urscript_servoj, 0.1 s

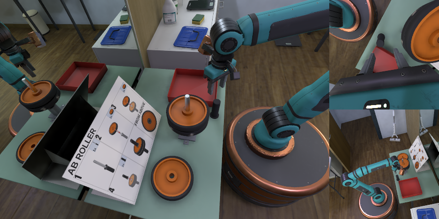R joints -21 -23 121 0 81 58, 401 129 204, 1 0 -100, 60 80 0, 52. Camera 368 645 734, 30 -53 -79, -93 -35 -12
servoj([-0.3649, -0.3946, 2.1178, -0.0040, 1.4115, 1.0037])
rq_move(134)

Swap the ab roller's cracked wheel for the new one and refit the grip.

servoj([-0.3732, -0.3474, 2.0413, -0.0026, 1.4409, 0.8287])
